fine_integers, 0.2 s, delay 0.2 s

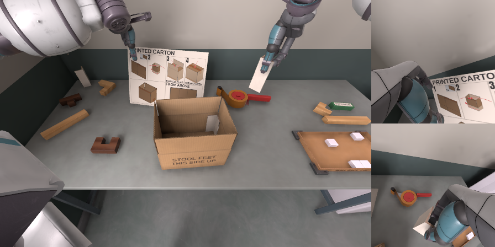R 742 47 1147, -21 5 -98, 95 -22 -21, 0, tips 22 29 155, 29 49 142, 7 49 133. L 661 604 1099, 17 15 -97, -59 -78 -22, 46, tips 21 -13 153, 21 -103 155, 8 -54 92. Base. Head 31 50. Camera 195 40 1407, 55 33 -77, 52 -86 0
74214,4719,114652,-23231,-18489,2014,0,2175,2891,15473,2900,4922,14168,737,4890,13291,66144,60401,109899,-27861,9410,-1693,4553,2125,-1275,15348,2144,-10321,15465,836,-5415,9246,0,0,0,5443,8737

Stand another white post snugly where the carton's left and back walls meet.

65908,10695,114566,-20768,-21419,2388,0,2178,3334,15431,2918,4719,14043,753,4721,13241,66172,60412,109918,-27858,9411,-1699,4579,2117,-1285,15335,2136,-10288,15473,838,-5417,9258,7,1,0,5438,8736
